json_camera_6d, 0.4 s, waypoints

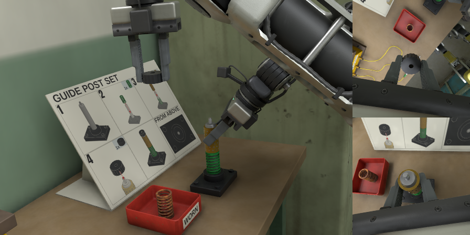R 82 46 883, -61 67 42, 27 -33 91, 32. L -42 -77 665, 9 95 31, 98 -3 -19, 36. Camera 454, -9 -95 -31
{"right": {"position": [0.082, 0.046, 0.883], "rotation": [-0.744, -0.668, -0.020, 0.268, -0.326, 0.907], "gripper": 0.032}, "left": {"position": [-0.042, -0.077, 0.665], "rotation": [0.171, -0.325, 0.930, 0.981, -0.031, -0.191], "gripper": 0.036}}

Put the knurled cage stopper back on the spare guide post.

{"right": {"position": [0.082, 0.046, 0.883], "rotation": [-0.745, -0.667, -0.021, 0.267, -0.327, 0.907], "gripper": 0.058}, "left": {"position": [-0.041, -0.077, 0.665], "rotation": [0.171, -0.325, 0.930, 0.981, -0.031, -0.191], "gripper": 0.001}}
